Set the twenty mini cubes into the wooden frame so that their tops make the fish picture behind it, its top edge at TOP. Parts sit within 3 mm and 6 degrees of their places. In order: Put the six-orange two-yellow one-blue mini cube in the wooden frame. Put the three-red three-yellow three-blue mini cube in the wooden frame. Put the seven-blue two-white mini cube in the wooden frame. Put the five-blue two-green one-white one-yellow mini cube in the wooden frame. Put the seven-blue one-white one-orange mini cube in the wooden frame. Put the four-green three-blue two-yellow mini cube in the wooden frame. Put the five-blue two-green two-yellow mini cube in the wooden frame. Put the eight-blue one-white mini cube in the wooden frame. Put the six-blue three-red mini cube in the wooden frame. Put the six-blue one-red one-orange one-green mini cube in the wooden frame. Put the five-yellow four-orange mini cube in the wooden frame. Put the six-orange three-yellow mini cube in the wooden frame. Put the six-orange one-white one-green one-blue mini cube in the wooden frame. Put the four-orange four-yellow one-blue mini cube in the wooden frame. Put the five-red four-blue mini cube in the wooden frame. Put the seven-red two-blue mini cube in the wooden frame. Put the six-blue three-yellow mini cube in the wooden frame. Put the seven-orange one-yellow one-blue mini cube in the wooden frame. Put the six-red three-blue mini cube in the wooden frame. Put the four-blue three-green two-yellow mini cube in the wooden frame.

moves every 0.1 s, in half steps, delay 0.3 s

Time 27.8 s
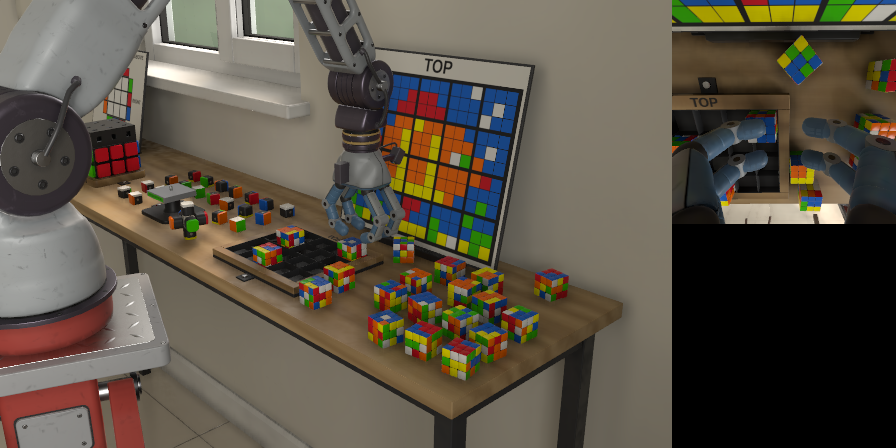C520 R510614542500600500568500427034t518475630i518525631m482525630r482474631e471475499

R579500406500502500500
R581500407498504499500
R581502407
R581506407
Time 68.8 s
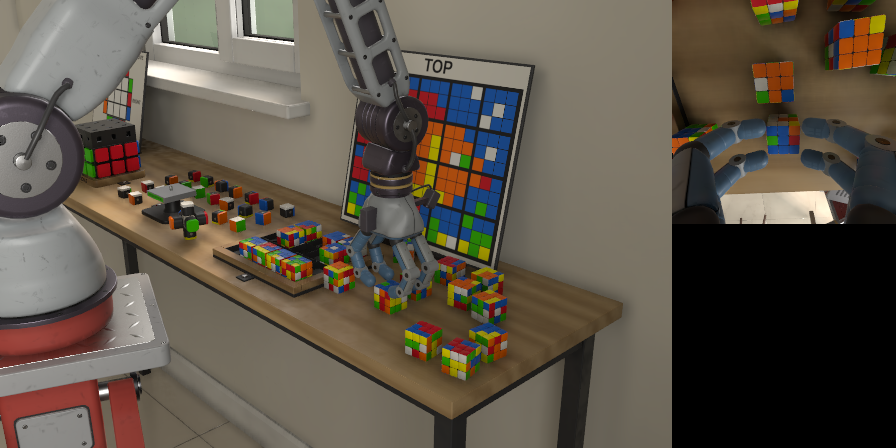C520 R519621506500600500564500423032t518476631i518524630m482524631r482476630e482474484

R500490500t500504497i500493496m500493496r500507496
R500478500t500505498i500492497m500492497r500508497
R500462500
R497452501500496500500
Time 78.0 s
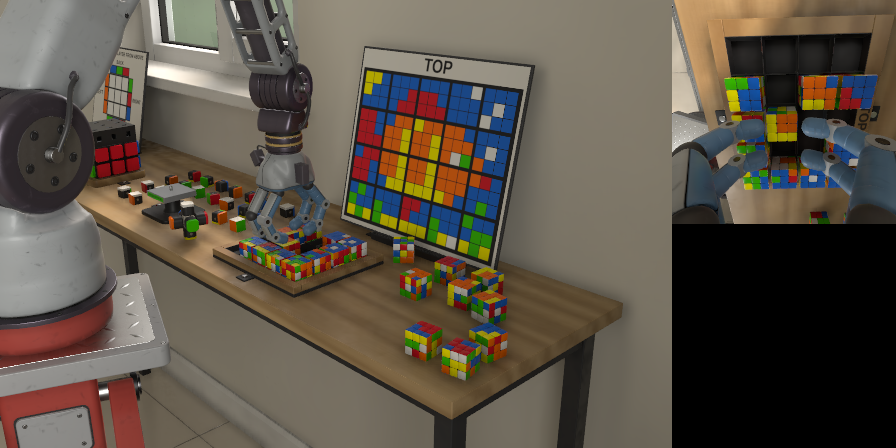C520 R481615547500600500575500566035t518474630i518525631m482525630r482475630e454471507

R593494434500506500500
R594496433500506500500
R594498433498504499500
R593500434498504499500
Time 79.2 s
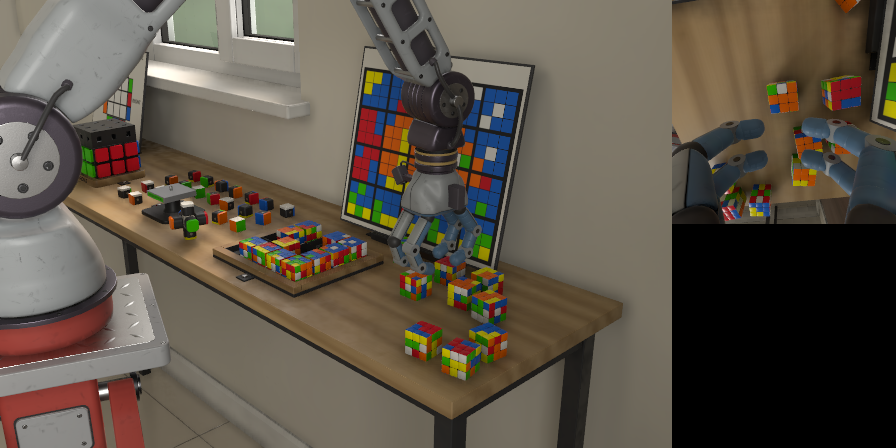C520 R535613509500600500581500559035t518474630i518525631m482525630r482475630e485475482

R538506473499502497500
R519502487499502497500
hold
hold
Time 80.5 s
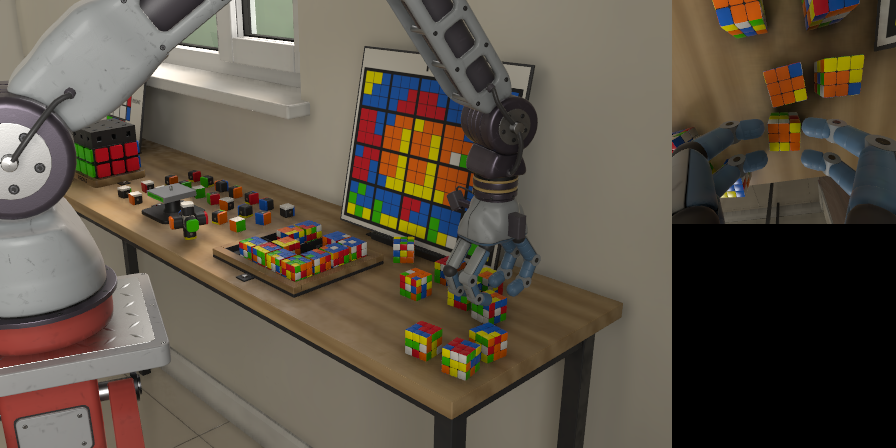C520 R554620496500600500583501555035t518474630i518525631m482525630r482475630e496485475

R500500500t500500499i500497499m500498499r500502499
R500490500t500502498i500494497m500495497r500505497
R500478500t500504497i500491496m500492496r500509496
R500462500r500509496
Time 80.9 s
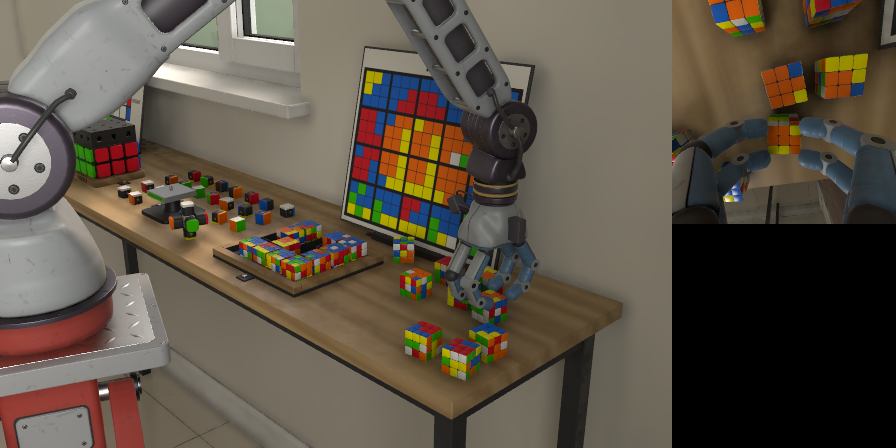C520 R554621496500600500583500555029t518478631i518523631m482522631r482478631e497485475

R497452503
R483454514500498500500
R467464529
R448476547500496500500
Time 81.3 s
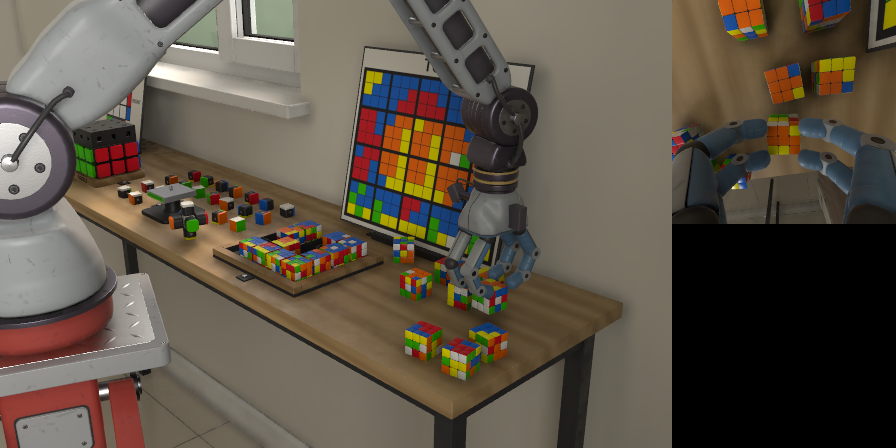C520 R554617496500600500583500555029t518477631i518522631m482522630r482478631e495483474

R433484562500496500500
R421490570499496502500
R417494572499494502500
R416496574
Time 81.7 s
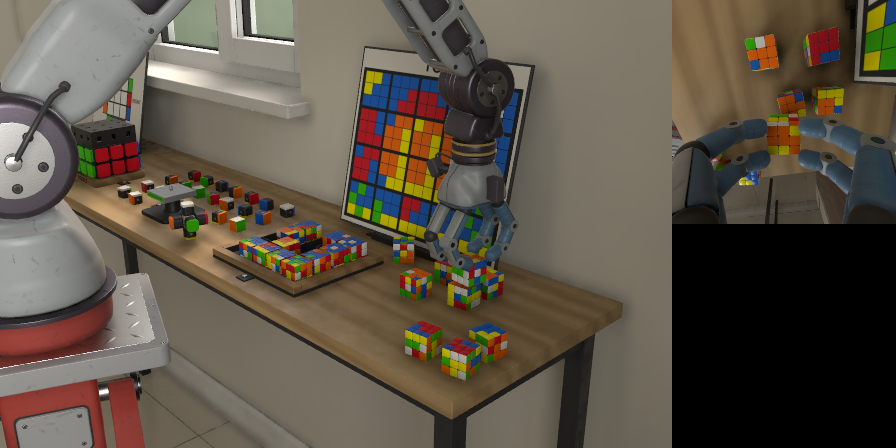C520 R545608503500600500582500557029t518477631i518522631m482522630r482478631e488476476

R415498576502496501500
R415498576502494501500
R414500573500494500500
R416502574500494500500
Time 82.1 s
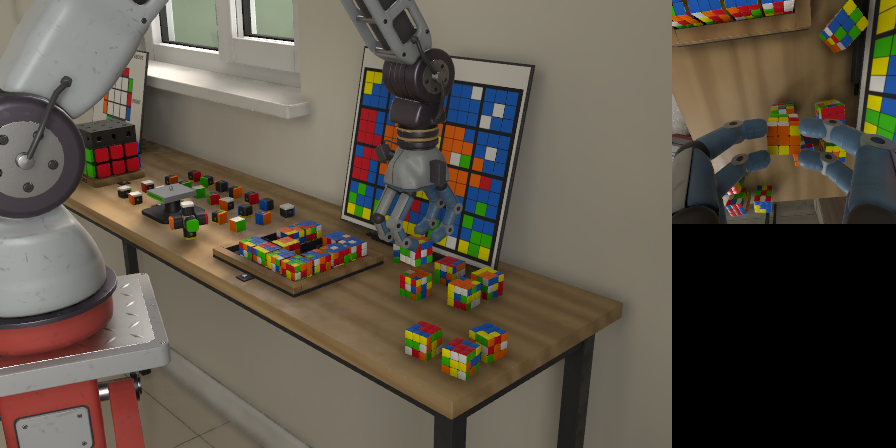C520 R530607517500600499580501559029t518477631i518522631m482522630r482478631e478472485

R416502574501494503500
R416504574501496503500
R417504572502496501500
R423506569500496500500
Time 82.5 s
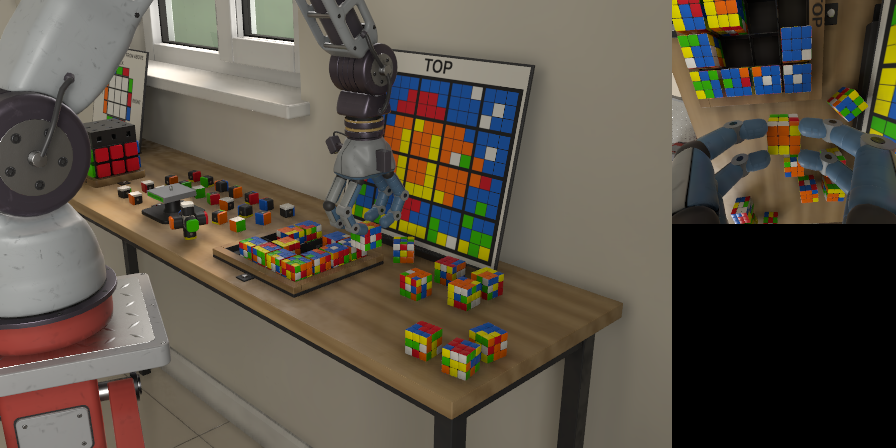C520 R509607535500600499577500563029t518477631i518522631m482522630r482478631e468470493

R432506559500496500500
R448506547502496501500
R465502530
R483502514
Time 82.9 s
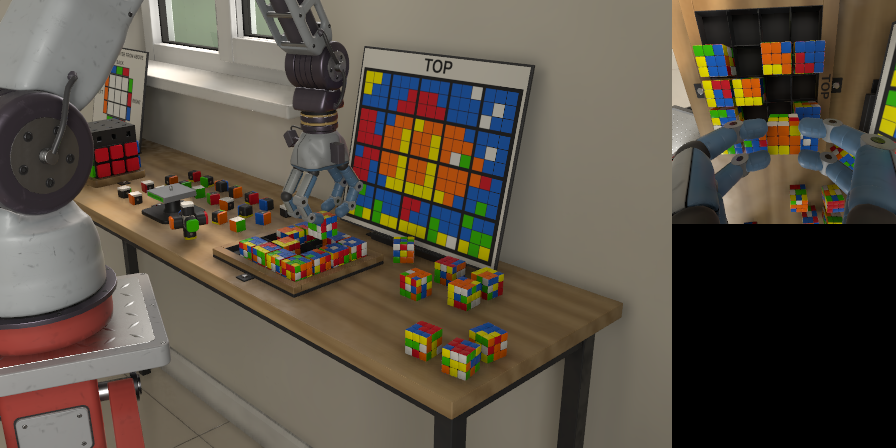C520 R492608550500600499576501566029t518477631i518522631m482522630r482478631e459470502

hold
hold
hold
R500506500
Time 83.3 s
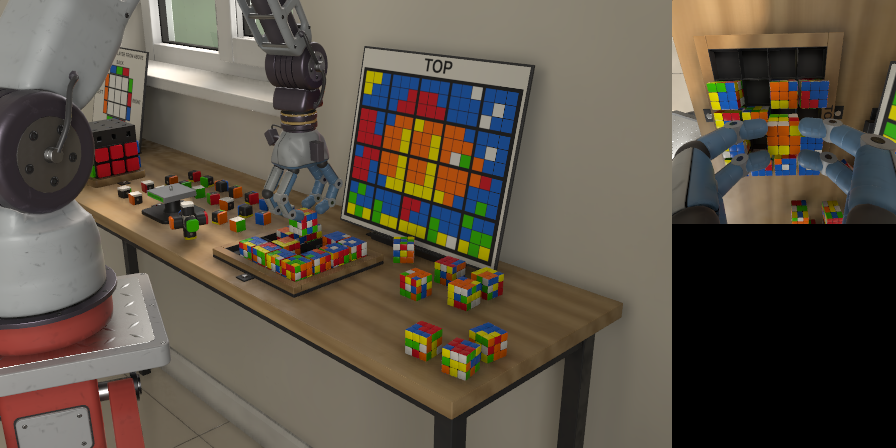C520 R486609555500600500575500567029t518477631i518522631m482522630r482478631e455471506

R499516502
R499530502
R502538501
R501536498
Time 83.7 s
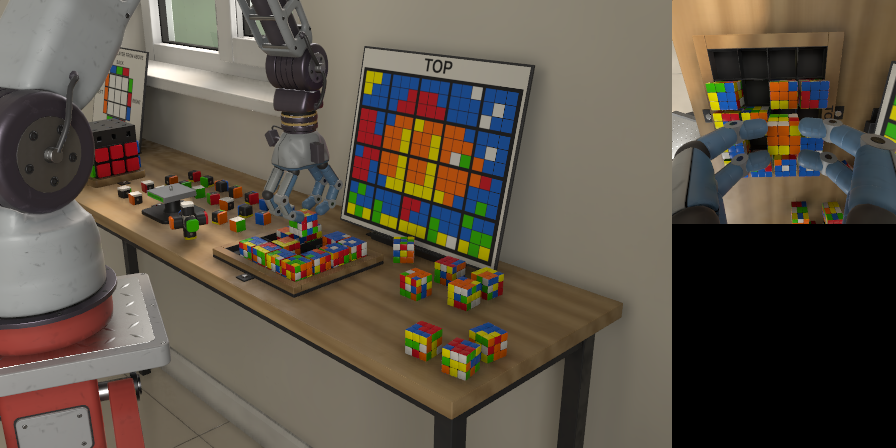C520 R486610555500600500575500567029t518477631i518522631m482522630r482478631e455471506

R500528500t500503499i500493497m500494498r500507497
R500518500t500501499i500498499m500498499r500502499
R500510500t500499500i500501500m500501500r500499500
hold
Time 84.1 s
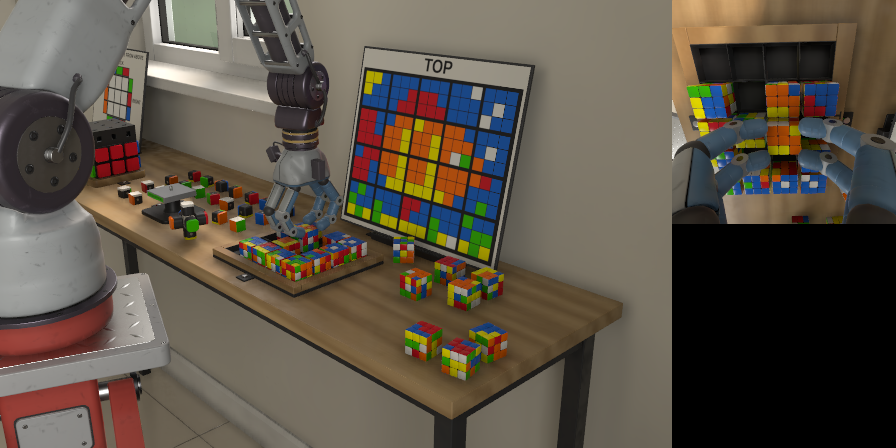C520 R486617555500600500575500567029t518477631i518522631m482522630r482478631e457475510

Rt500499500i500502500m500502500r500499500
Rt500498500i500502500m500502500r500498500
Rt500497500i500502500m500502500r500498500
R500498500r500498500
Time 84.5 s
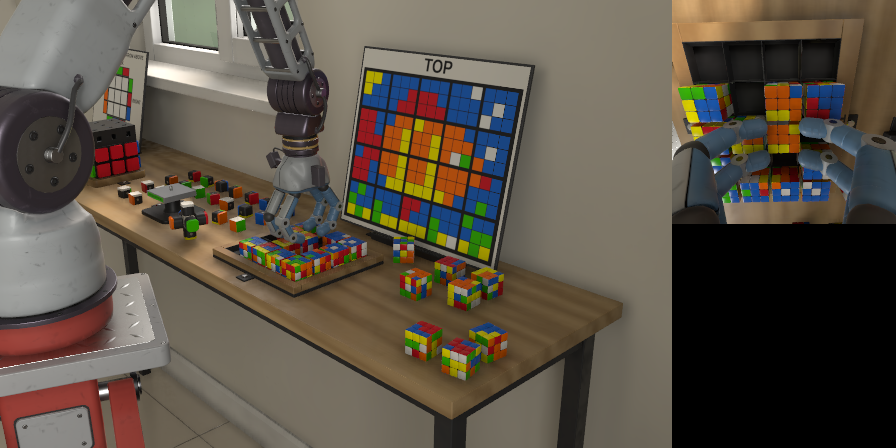C520 R486619555500600500575500567031t518476630i518523631m482523630r482477631e458477511

R500490500
R503482497i500501500m500501500
R517476486t500501500
R535476470
R558482449
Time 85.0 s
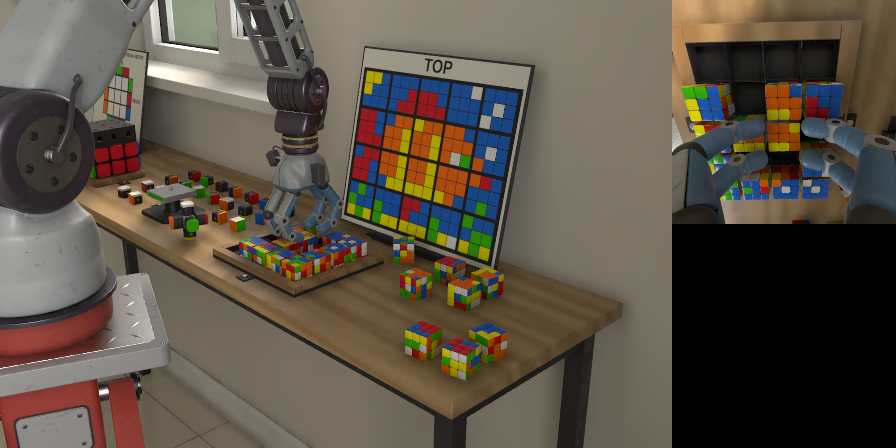C520 R486617555500600500575500567035t518474630i518525631m482525630r482475631e458476511

R573488434
R585494424
R589498419
R591502418
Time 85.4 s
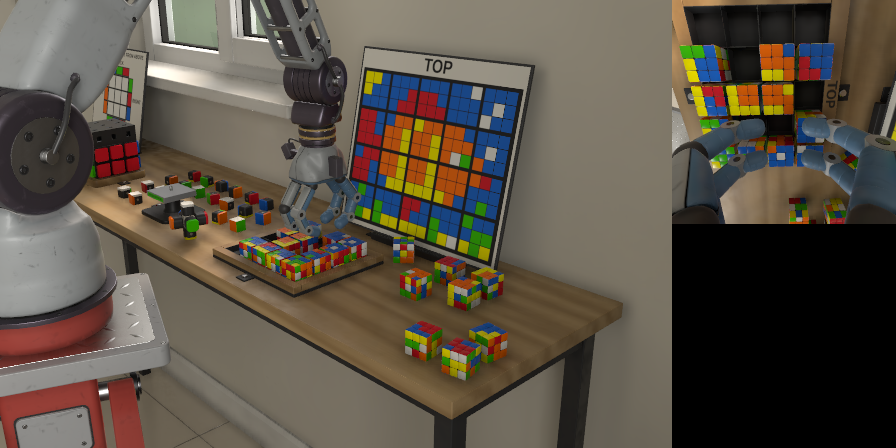C520 R495613547500600500575500567035t518475630i518525631m482525631r482475631e461473505

R591506420498498499500
R584510426
R573512434
R555510450
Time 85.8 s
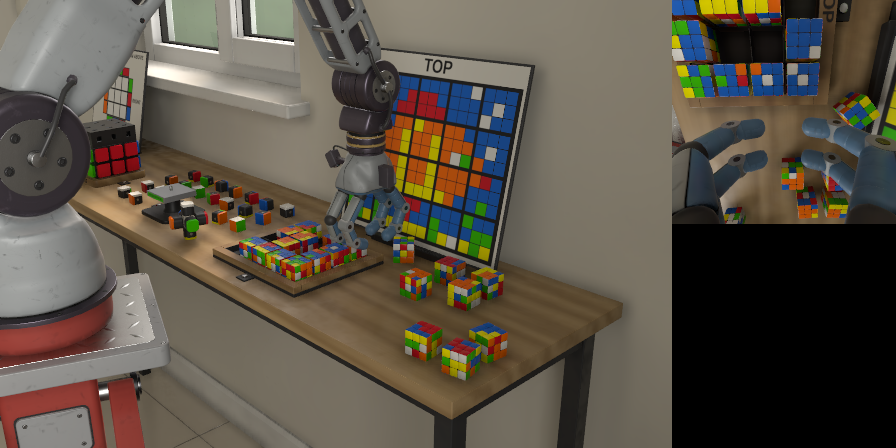C520 R514613530499600500575500567035t518475630i518525631m482525631r482475631e471473495

R539508467
R518504484
hold
R500500500
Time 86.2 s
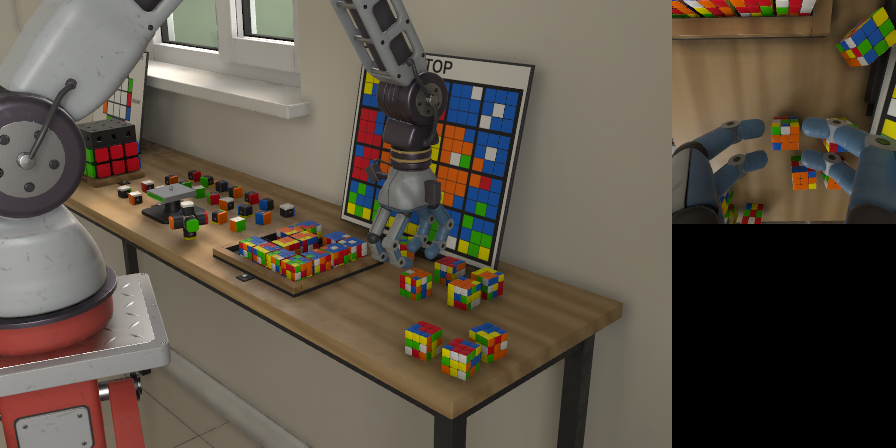C520 R528615518499600500574501567035t518475630i518525631m482525631r482475631e481476488

hold
R500502500
R499516502
R499528502
R500526500
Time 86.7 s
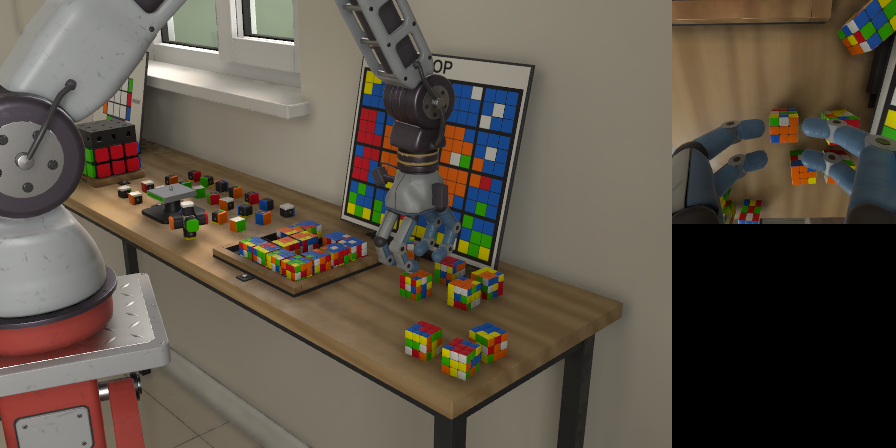C520 R530615517500600500574501567035t518475630i518525631m482525631r482475631e482476487

R500516500t500502500i500498500m500498500r500502500
R500510500t500505500i500495500m500495500r500505500
Ri500495500
Rt500503500i500496500m500496500r500504500
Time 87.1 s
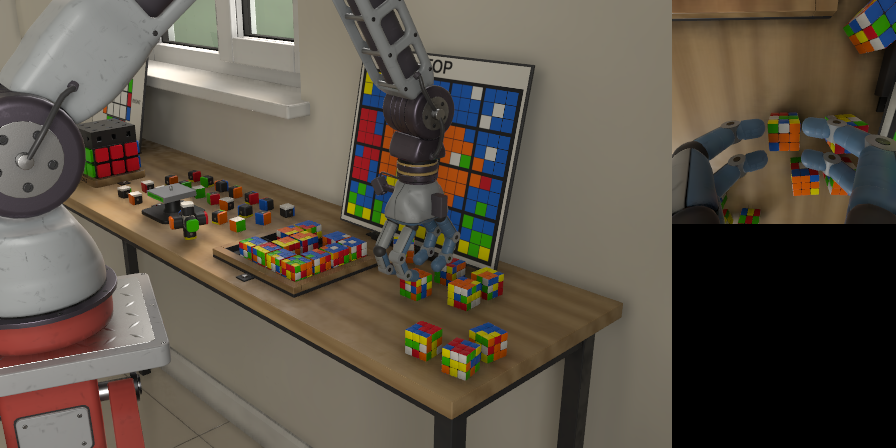C520 R530620517500600500574501567035t518475630i518525631m482525631r482475631e484479488

Rt500500499i500497498m500498499r500502499
R500490500t500502498i500494497m500495497r500505497
R500478500t500504498i500491496m500492496r500509496
R500462500t500504498
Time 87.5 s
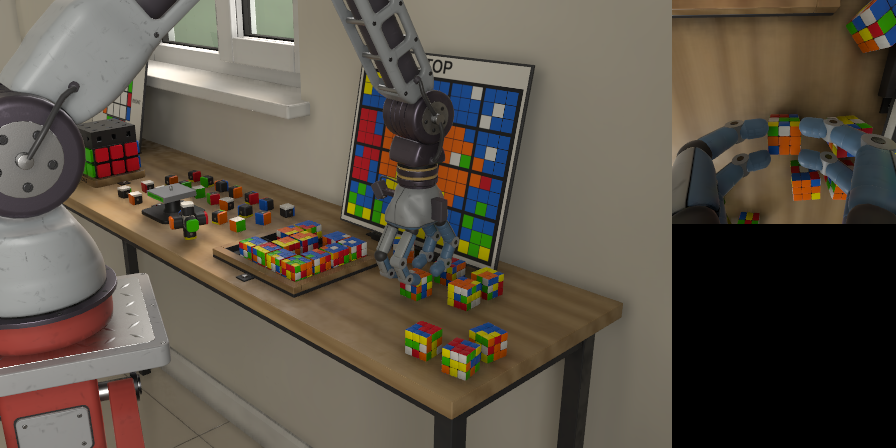C520 R530621517500600500574500567029t518478631i518523631m482522631r482478631e485480488

R497452501500498500500
R486454511500484500500
R471464526500464500500
R451474541500442500500r500509496
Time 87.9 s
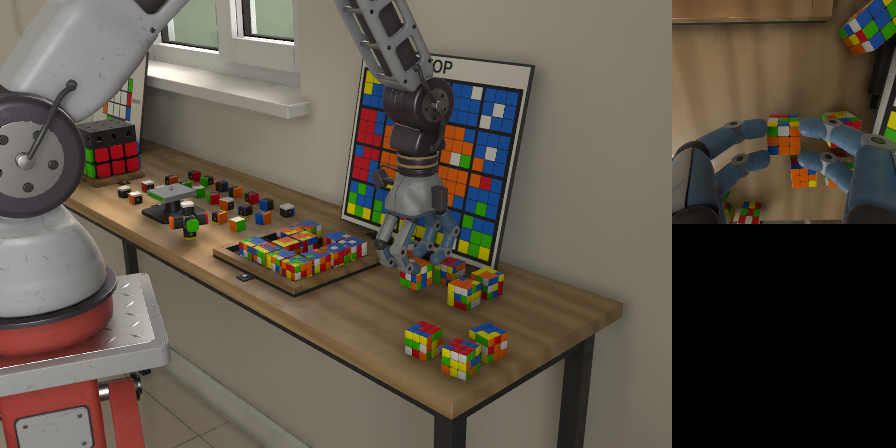C520 R530615517500600500574500567029t518477630i518522631m482522630r482477631e483477487

R436480555500424500500
R428488562500414500500
R423496564499408502500
R422500566499406502500
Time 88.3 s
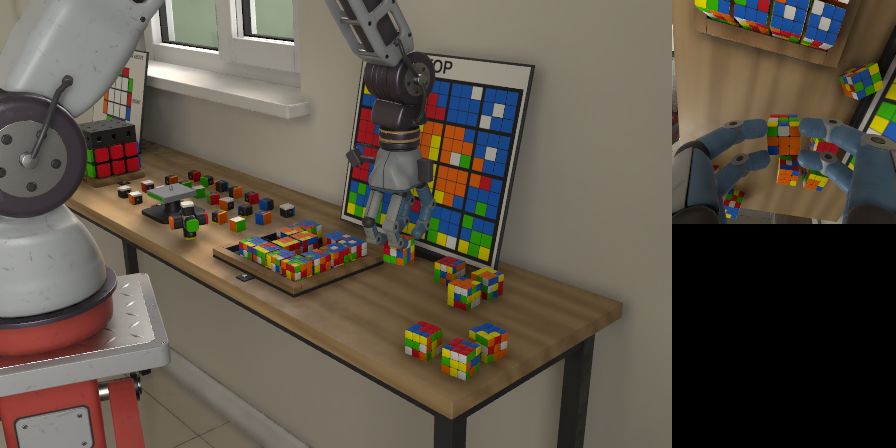C520 R524608522500600500555500584029t518477630i518522631m482522630r482477631e476471487

R422504566500408500500
R429506560500414500500
R437508553500424500500
R453506540500442500500
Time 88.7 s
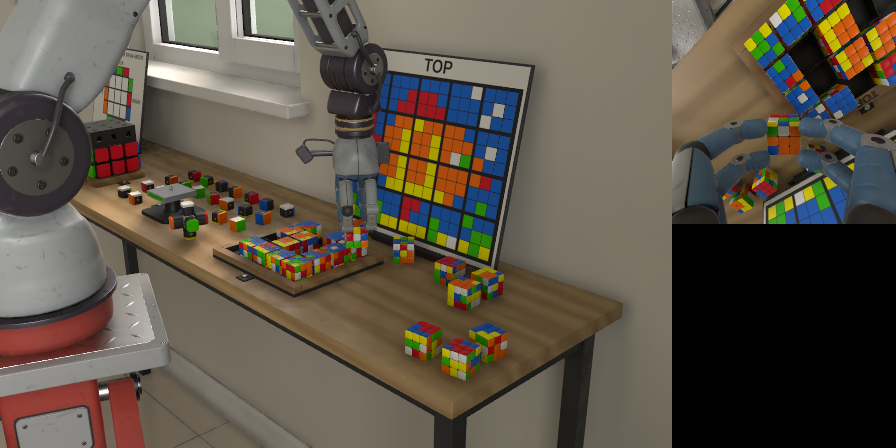C520 R506607537500600499483501598029t518477630i518522631m482522630r482477631e467469495

R468506527502462501500
R485502513501480503500
hold
R500500500500500500500
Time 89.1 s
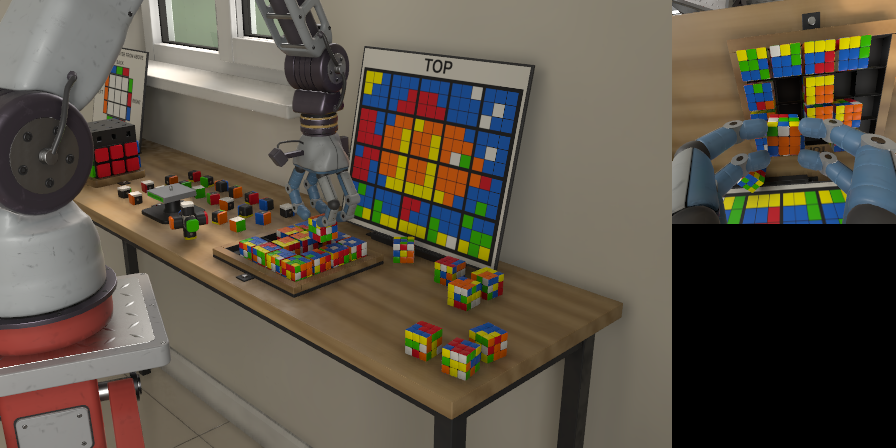C520 R493608547500600499437501578029t518477630i518522631m482522630r482477631e459470502

hold
hold
R500508500
R500516500
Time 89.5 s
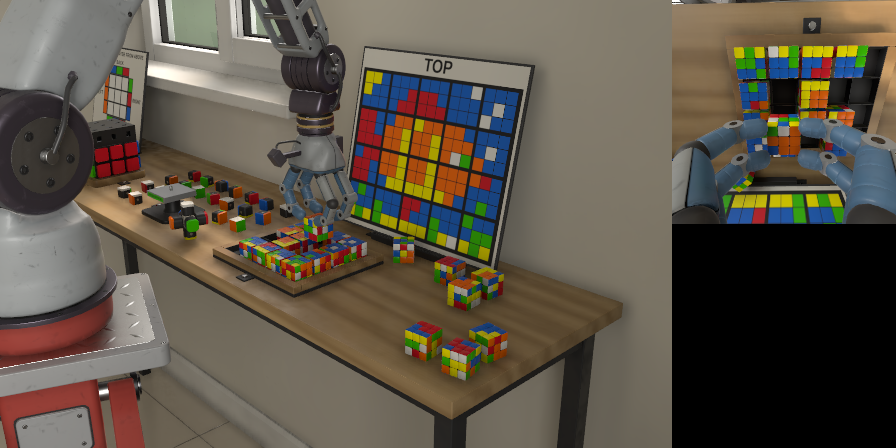C520 R492609548500600499433500574029t518477630i518522631m482522630r482477631e459470502

R500530500
R500538500
R499536502
R500526500500498500500i500494498m500494498r500507497
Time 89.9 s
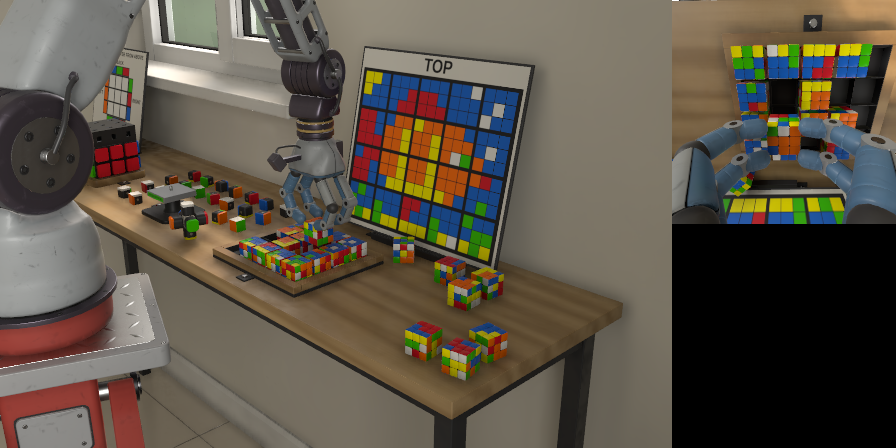C520 R492611548500600499433500574029t518477630i518522631m482522630r482477631e459471503

R500516500t500501499i500498499m500498499r500502499
R500510500t500499500i500501500m500501500r500499500
hold
R500502500t500498500m500502500r500499500
